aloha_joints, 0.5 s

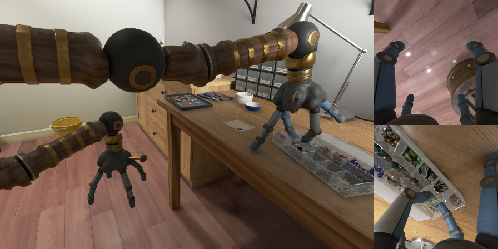R joints 7 79 25 25 -27 -89 -80, 977 -455 784, 19 -10 -98, 47 88 0, 25, tips 0 -23 179, 144 0 159, 0 22 179, -146 0 158. L joints -80 44 88 100 -45 -98 75, 586 22 497, 0 0 -100, 0 -100 0, 195, tips 0 110 179, 110 0 179, 0 -110 179, -110 0 179. Torso joints 92. Camera 345 -670 1051, 60 70 -37, 76 -65 1
[-1.388, 0.770, 1.529, 1.737, -0.780, -1.716, 1.301, 1.00, 0.000, 0.110, 0.179, 0.110, 0.000, 0.179, 0.000, -0.110, 0.179, -0.110, 0.000, 0.179, 0.125, 1.372, 0.441, 0.442, -0.480, -1.549, -1.401, 0.13, 0.000, -0.023, 0.179, 0.144, 0.000, 0.159, 0.000, 0.022, 0.179, -0.146, 0.000, 0.158, 0.092]

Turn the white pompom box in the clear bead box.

[-1.385, 0.771, 1.527, 1.734, -0.781, -1.715, 1.302, 1.00, 0.000, 0.110, 0.179, 0.110, 0.000, 0.179, 0.000, -0.110, 0.179, -0.110, 0.000, 0.179, 0.131, 1.377, 0.439, 0.411, -0.481, -1.530, -1.393, 0.13, 0.000, -0.023, 0.179, 0.147, 0.000, 0.157, 0.000, 0.023, 0.179, -0.147, 0.000, 0.158, 0.092]
